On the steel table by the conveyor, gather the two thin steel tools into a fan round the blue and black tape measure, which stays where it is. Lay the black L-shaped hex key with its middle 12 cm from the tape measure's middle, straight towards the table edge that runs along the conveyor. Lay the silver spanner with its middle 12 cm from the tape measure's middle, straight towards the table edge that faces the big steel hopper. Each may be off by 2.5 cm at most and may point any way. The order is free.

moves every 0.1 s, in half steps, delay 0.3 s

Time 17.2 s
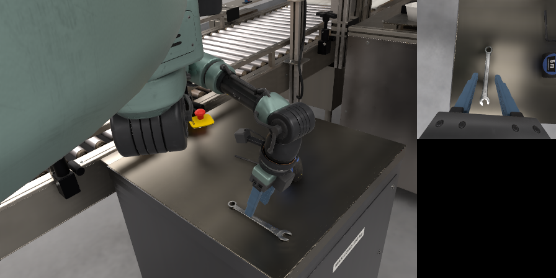C531 R514638396476594525571500570040e479562434

hold
R504508500
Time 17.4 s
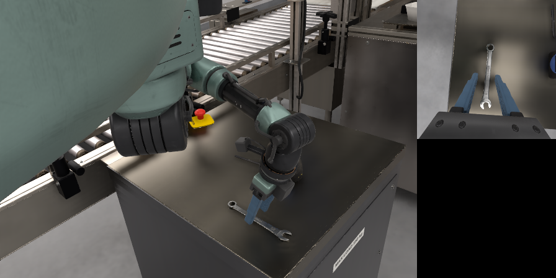C531 R514642396476594524571500570040e479564434

R508518502
R506520502
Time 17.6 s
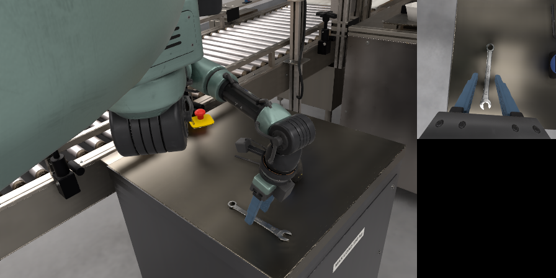C531 R514642396476594525571500570040e480564434

R502516502
R500510500
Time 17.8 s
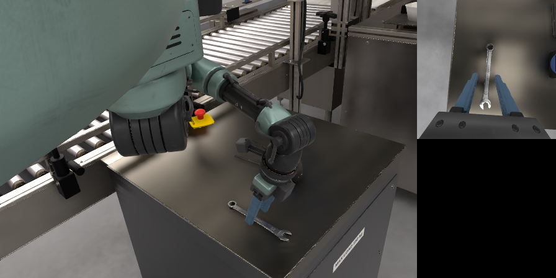C531 R514643396476594524571500570040e480565434

R500506500
R500504500
